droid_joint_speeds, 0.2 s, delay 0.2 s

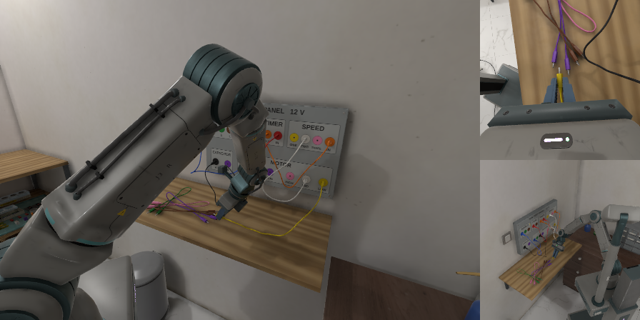R joints 1 44 34 105 12 41 -106, 456 307 48, -28 44 -86, 84 54 0, 10. Torso joints 555. Base. Camera 212 -313 487, 42 84 -34, 90 -44 2

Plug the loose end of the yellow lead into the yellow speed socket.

[0.06, -0.66, -0.25, 0.12, 0.24, 0.06, 0.85, 1.00, 0.000, 0.000, 0.000, 0.00]
